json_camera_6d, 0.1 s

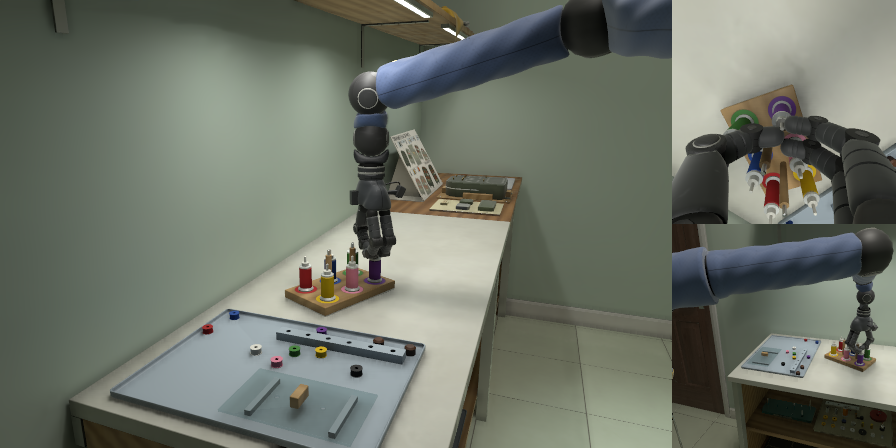R 81 71 1137, 2 97 24, 35 21 -91, 0, tips 0 -11 157, 15 9 159, -15 7 159. Base. Camera 450, -1 -97 -26
{"arm": {"position": [0.081, 0.071, 1.137], "rotation": [0.936, -0.100, 0.339, 0.353, 0.214, -0.911], "gripper": 0.000, "thumb": [0.000, -0.011, 0.157], "index": [0.015, 0.009, 0.159], "middle": [-0.015, 0.007, 0.159]}, "base": [0.000, 0.000, 0.000]}

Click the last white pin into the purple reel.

{"arm": {"position": [0.081, 0.072, 1.138], "rotation": [0.936, -0.099, 0.339, 0.352, 0.214, -0.911], "gripper": 0.012, "thumb": [0.000, -0.020, 0.159], "index": [0.015, 0.017, 0.160], "middle": [-0.015, 0.016, 0.160]}, "base": [0.000, 0.000, 0.000]}
